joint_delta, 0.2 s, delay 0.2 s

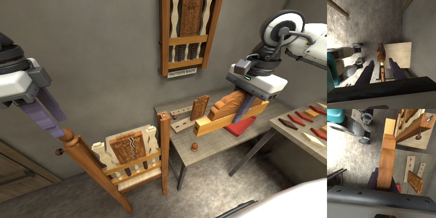R joints 115 79 -95 120 -76 105 -49, 346 -360 398, 0 0 -100, 100 4 0, 23. L joints 132 32 -121 93 -56 83 146, 467 174 435, 0 0 -100, 99 12 0, 56. Torso joints 370. Base. Head -20 41. Camera 149 -29 696, 70 -26 -66, -34 -94 0

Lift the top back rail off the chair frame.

R501500501500501501500490 L461466572469485537164500 T501 B500500500
